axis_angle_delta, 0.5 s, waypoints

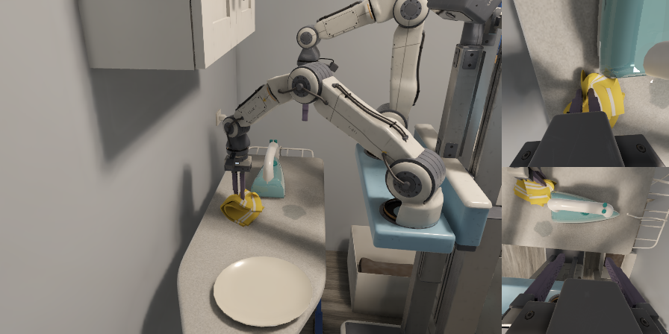R 540 -246 1144, 0 0 -100, 0 -100 0, 80. L 737 -72 909, -1 0 -100, -100 0 1, 10. Camera 517 1032 1540, 15 -89 -42, -99 -16 -1

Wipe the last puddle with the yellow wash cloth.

right position: 0.0 0.0 0.0
left position: 6.8 -0.6 -0.3; rotation: -0.52 -0.85 -0.11 0.7; gripper: 0.6
